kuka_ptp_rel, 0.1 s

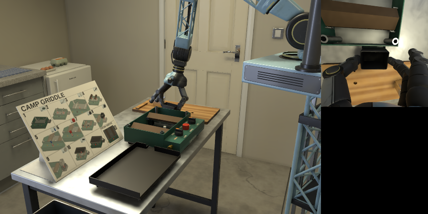R joints -26 50 -18 117 -104 -26 101, 632 159 95, 7 21 -97, 93 33 14, 71, tips 0 -49 176, 30 100 174, 0 46 178, -30 96 176. Torso joints 701. Base. Camera -452 1228 611, 70 -64 -33, -68 -74 -1

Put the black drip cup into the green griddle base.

PTP_REL {A1 -1.68, A2 0.40, A3 -1.03, A4 -0.63, A5 -2.73, A6 0.34, A7 3.84}
GRIP(56.2)
